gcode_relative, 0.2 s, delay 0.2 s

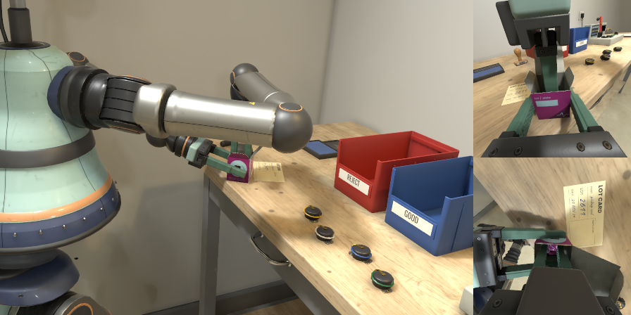R 328 -364 24, 1 0 -100, 11 -99 1, 20. L 331 -372 27, 13 -96 -27, -99 -13 -1, 55. Camera -696 -694 480, 88 29 -37, 34 -94 6

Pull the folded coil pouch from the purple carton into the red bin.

T1 G91 G1 X0.0 Y0.0 Z-0.4 A0.0 B0.0 C0.0 S8.2
T2 G91 G1 X0.0 Y0.0 Z0.0 A0.0 B0.0 C0.0 S52.4
